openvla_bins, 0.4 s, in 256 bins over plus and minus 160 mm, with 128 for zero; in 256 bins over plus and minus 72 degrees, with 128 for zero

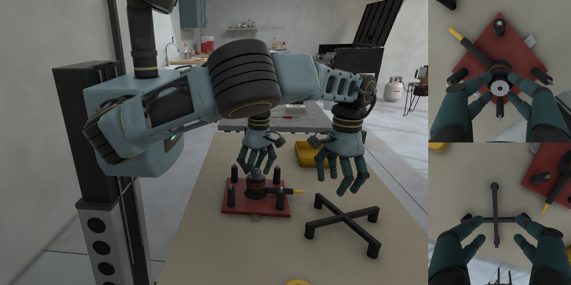R 293 94 651, 2 93 38, -29 -36 89, 51, tips 19 -33 131, 19 33 131, -19 33 131, -19 -33 131. L 124 81 804, 2 93 38, -81 24 -54, 24, tips 19 21 131, 19 -20 131, -19 -20 131, -19 21 131. Base. Camera 474, -2 -93 -38

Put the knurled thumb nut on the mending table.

128 128 128 128 128 128 117 128 128 128 128 128 128 128 128 128 128 128 128 128 128 129 129 204 159 56 128 128 128 128 128 128 128 128 128 128 128 128 128 128 128
